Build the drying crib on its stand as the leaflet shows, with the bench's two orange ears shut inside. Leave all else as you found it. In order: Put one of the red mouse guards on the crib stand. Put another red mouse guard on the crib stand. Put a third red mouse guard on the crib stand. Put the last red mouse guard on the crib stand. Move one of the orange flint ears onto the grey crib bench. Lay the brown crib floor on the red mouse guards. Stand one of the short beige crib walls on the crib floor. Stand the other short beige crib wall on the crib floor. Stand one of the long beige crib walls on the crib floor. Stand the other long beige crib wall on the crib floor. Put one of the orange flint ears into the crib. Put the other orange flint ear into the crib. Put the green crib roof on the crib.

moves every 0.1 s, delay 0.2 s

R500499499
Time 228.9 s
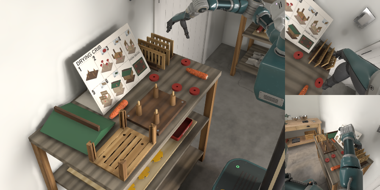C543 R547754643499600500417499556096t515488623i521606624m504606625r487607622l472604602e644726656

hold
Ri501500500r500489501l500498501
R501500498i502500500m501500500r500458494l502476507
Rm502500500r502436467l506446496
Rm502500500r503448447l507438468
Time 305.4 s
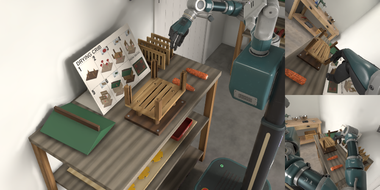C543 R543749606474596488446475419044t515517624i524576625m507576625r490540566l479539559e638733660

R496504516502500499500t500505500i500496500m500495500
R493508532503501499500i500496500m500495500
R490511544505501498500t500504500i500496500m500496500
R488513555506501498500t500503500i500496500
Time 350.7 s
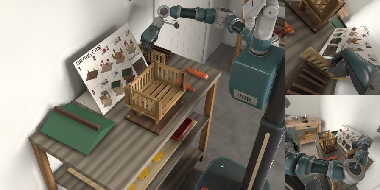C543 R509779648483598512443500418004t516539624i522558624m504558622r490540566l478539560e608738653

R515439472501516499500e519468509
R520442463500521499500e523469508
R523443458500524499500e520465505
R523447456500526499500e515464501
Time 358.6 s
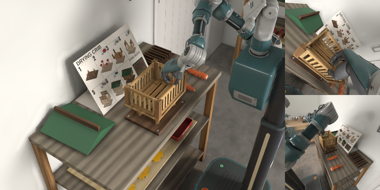C543 R533748546510598516411502546033t516524624i522573625m504572624r490540566l478539560e578684608

R514502568495467499500
R515507563496467499500
R515514556496467500500
R516521548496467500500
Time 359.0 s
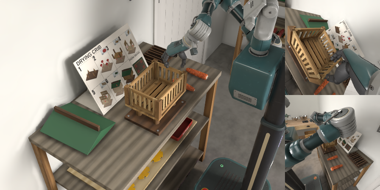C543 R539746571505599512400505505052t515514624i523580625m506581625r490540566l478539560e601696642

R516529540496467500500
R517537531496467499500e550545524
R518545523495467499500e544542517
R519551517495467500500e533540509
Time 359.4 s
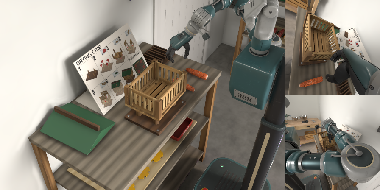C543 R546758591501600507411504455052t515513624i524580625m506580625r490540567l478539560e625715657

R519556514496468500500
R515555510497474500500
R510550506498483500500
R505539502499491500500
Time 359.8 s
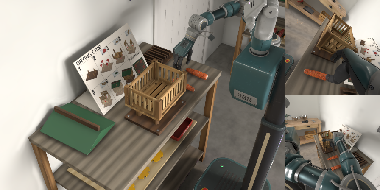C543 R553780597500600501437500423052t515513624i524580625m506580625r490540567l478539560e635731660

R502528500
R500516499
hold
hold
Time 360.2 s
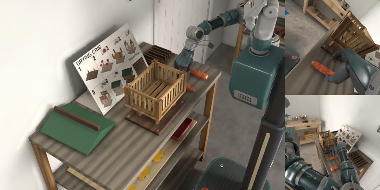C543 R555792598500600499443500418052t515513624i523580625m506580625r490540567l478539560e636737660

hold
hold
hold
R500499498
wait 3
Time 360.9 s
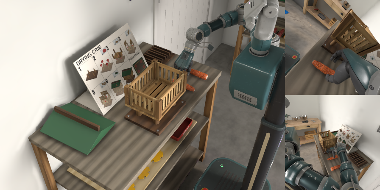C543 R554792598500600500443500418052t515513624i524580625m506580625r490540566l478539560e636737660

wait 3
R500508499t500501500
R499517499501501500500t501508499i500497500m500496499r500500499l501500499e500504500
R499525499501502500500t500503500i500498500m501498500l501500500e498506499
R499527500t500505500i500497500m500497500l500500499
R500523500500501500500t500512499i500493500m500494499r500500497l500500498
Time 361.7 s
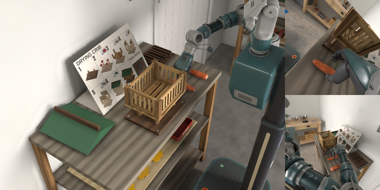C543 R554799598500600500442500419045t515518624i523578625m506578625r490540566l479539560e635739659

R500515499500501501500t500502500i500499500m500499500r500500501l500500499
Rt500496500r500500501l500500501
R500502498
R500500499
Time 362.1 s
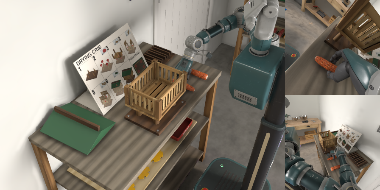C543 R554805599499600500441500419041t515520624i524576625m506576625r490540566l478539559e635742659

hold
hold
Rt500505500i500495500m500495500
hold
Rm500495500
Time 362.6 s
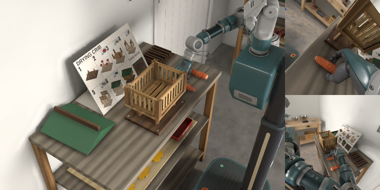C543 R554805599499600500441500419043t515518624i524576625m506576625r490540566l478539560e635742659

Rt500503500i500496500m500495500
Rt500503500i500496500m500495500
Ri500496500m500495500
Rt500503500i500496500m500495500
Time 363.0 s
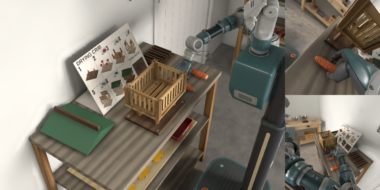C543 R554805599499600500441500419031t515523624i524570625m506569625r490540566l478539560e635742659

Rt500503500i500496500m500495500
Rt500499500i500496500m500499500
Ri500495500m500501500
Rt500502500i500499500m500498499
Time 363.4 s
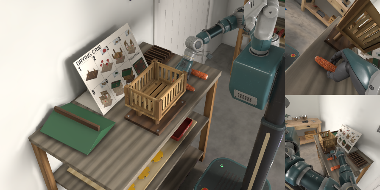C543 R554805599499600500441500419026t515524624i524566625m506565626r490540566l478539560e635742659

Rt501510498i500498499m500495498r500500499l501500499
Rt501515497i499497499m500492498r500500497l501500497
Rt501516496i499495498
R500494499i499494498m500492497r500500497l501500497
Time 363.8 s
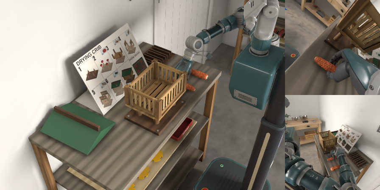C543 R554805599499600500441500419024t516526624i524565625m506564625r490540564l479539558e635742659

R500485499i499493498r500500497l501500497
R500469498m499492497
R499452497r500500497l500500498
R496439496r500500497l500500498e496475501
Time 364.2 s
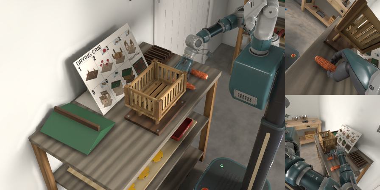C543 R554799599499600500441500419023t516526624i523564625m507564625r490540561l479539555e636740659

R490434493e489470501
R483433488r500501498l500501498e479469498
R477436484500499499500e470471495
R472439477
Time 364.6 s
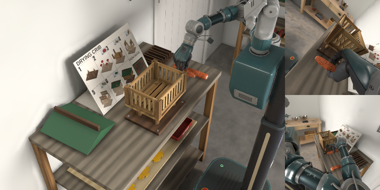C543 R550774597499600500441500419023t516526624i523564625m506564625r490540558l479540553e632729660

R468446470r499501499l500501499
R464454462
R462464454e447475475
R462474448500499500500r500501499l500501499e447476470
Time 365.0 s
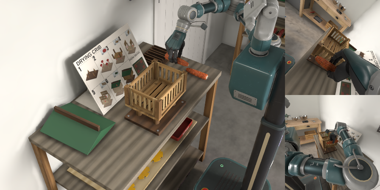C543 R537752586500600500442500419023t516526624i523564625m506564625r490541557l478541552e614717654

R462482443
R463488442
R464492441
R467497447e460492459
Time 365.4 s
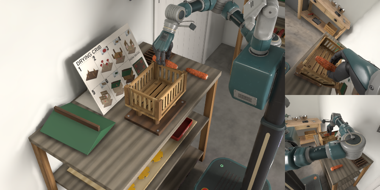C543 R520743562501600500443501418023t516526624i523564625m506564625r490542556l478542551e592709641

R473505455500499501500e468496464
R482512470
R492516485
R498513497
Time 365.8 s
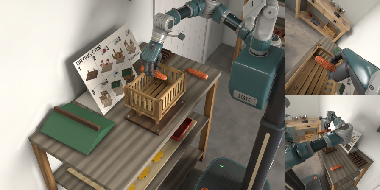C543 R510745547501600501443501418023t516526624i523564625m506564625r490542556l478542551e578707626

R501507501
Rt500513497r500501499
hold
hold
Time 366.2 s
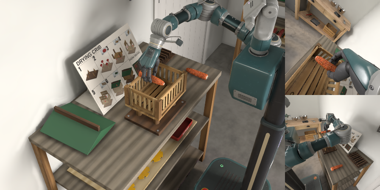C543 R509749546500600500443500418023t515526624i523564625m506564625r490542556l478542551e577709626

R500508499500499500500
R500518499500498500500
R500533499
R501542498e498519503
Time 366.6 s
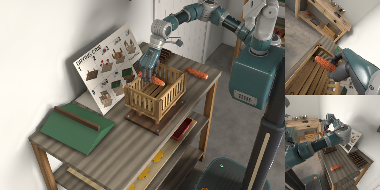C543 R509753546500600500445500417023t515526624i523564625m506564625r490543556l478542550e577711626

R502547498
R501544499
R501537499
R501530499
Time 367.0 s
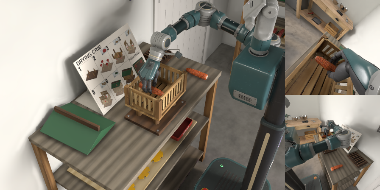C543 R509769546500600500445500417023t515526624i523564625m506564625r490543556l478542550e576720627

R501520499
R500513499
hold
hold
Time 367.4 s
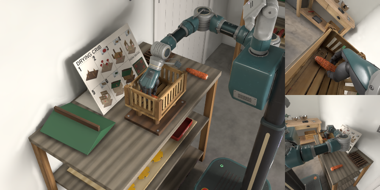C543 R509779546500600500445500417023t515526624i523564625m506564625r490543556l478542550e575725628

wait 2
Rt500511498i500496499m500494498
Rt500504500i500499500m500498500
R501500499t500499500i500501500m500501500
Rt500499500
R501500499t500499500i500502500m500502500
R501498499t500498500i500503500m500502500
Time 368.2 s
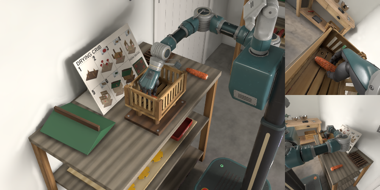C543 R509779546500600500445500417027t515523624i523565625m506565625r490543556l478542550e575725628

R501490499t500495500i500507500m500508500r500499502l500499501e500492499
R500479499t500489500i500512500m500513500l501497503
R500461499t500491500i500512500m500512500r500499505l500499504
R501445500t500495500l501498504
R505436506m500503500r500499507l501499505e508469503
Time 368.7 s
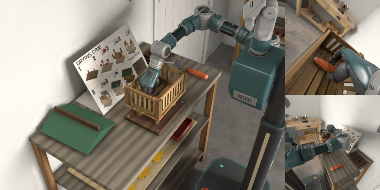C543 R509771546500600500445500417047t515515625i523577625m506577625r490542558l478540553e576721627

R512439516r500499505l501499504e515469510
R524457534500501500500r500499504
R535478550500502500500l500500502
R541494561r500500501e551506547
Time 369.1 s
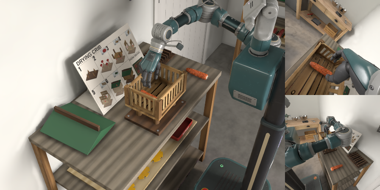C543 R512750550500600500445500417052t515513625i523580625m506580625r490540565l479539558e582709632

R542500562500502500500e556509544
R543507559500502499500e559514540
R544513556500502499500e562518535
R545520554501502499500
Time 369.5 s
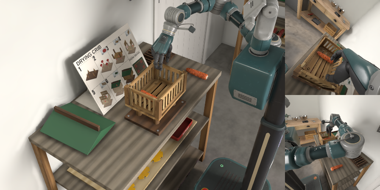C543 R531747577499600500442499419052t515513625i523580625m506580625r490540566l479539559e604713649

R545526552501502499500
R545532548
R544536545500501499500e566523511
R544539543e567519505
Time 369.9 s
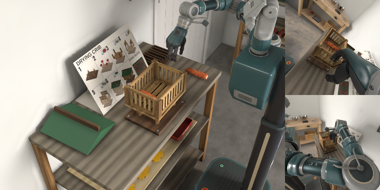C543 R547755595499600500440500420052t515513625i523580625m506580625r490540566l479539559e630722659

R543541541501502500500
R542543538
R539544535
R529544526500501499500
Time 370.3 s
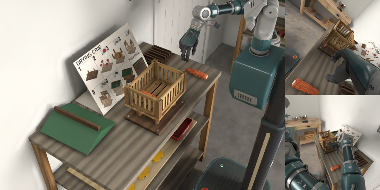C543 R564771613499600500438500421052t515513625i523580625m506580625r490540566l479539559e657730659

R517541516
R507533506
R502522501
R500511499
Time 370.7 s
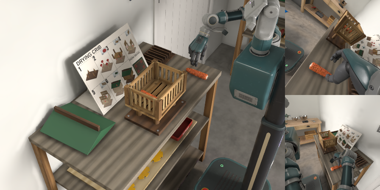C543 R575788623500600500437500422052t515513625i523580625m506580625r490540566l479539559e667734657

hold
hold
hold
hold
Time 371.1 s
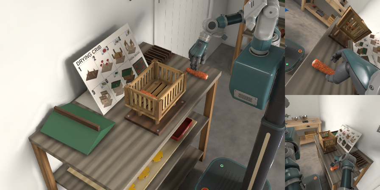C543 R575792623500600500437500422052t515513625i523580625m506580625r490540566l479539559e667735657

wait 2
R500507498t500501500m500499500
R499516498500499500500t500508499i500497500m500496499r500500499l500501499
R499525498t500502500i500498500m500498500r500500501l500501500
R499527499500499501500t500505500i500497500m500497500r499500500e496503501
R500522498t501512498i500493499m500494499r500500498l500500499e497504500
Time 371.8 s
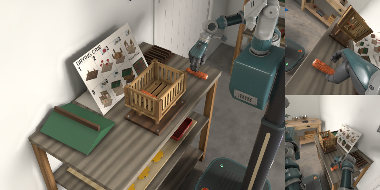C543 R575796623500600500438500422046t515517624i523579625m506578625r490540565l479539559e666736657

R500514499501499500500t500502500i500499500m500499500r500500499l501500500e497504500
Rt500496500r500500501e499503500
R500502499
Rr500500501l500500501
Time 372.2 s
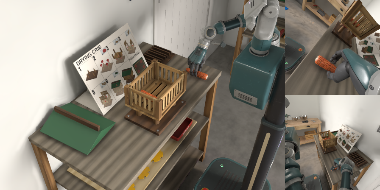C543 R575805623500600500439500421036t515523624i523575625m506574625r490540565l479539559e664737657

Rm500501500
hold
Rt500505500i500496500m500495500
Rm500495500
Ri500496500m500495500
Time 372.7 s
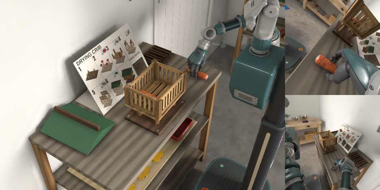C543 R575805623500600500439500421043t515518624i523576625m506576625r490540566l479539560e664737657

Rt500504500i500496500m500495500
Ri500496500m500495500
Rt500503500i500496500m500495500
Rt500503500i500496500m500495500
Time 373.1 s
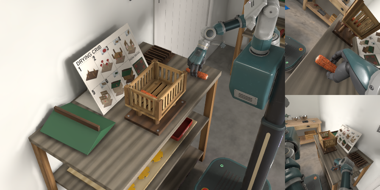C543 R575805623500600500439500421031t515523624i523570625m506569625r490540566l479539560e664737657

Rt500504500i500496500m500495500
Rt500501500i500496500m500499500
Rt500499500i500498500m500501500
Rt500506499m500497499r500500499l500500499
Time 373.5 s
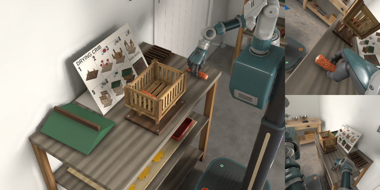C543 R575805623500600500439500421026t515524625i523567625m506565626r490540566l479539560e664737657

Rt501512498i500497499m500494498r500500497l500500497
Rt501516496i499495498m500492497
Ri499494498r500500497
R500494498t501514496i499493498m500492497r500500497l501501498
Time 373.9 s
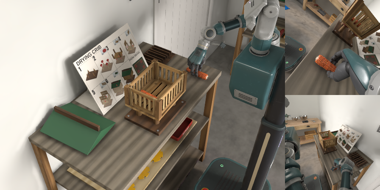C543 R575805623500600500439500421024t515526624i524566625m506565625r490540564l478539557e664737657

R500484498l501501498
R498469497r500500497l501501498
R494453493r500500497l500500498
R485444484
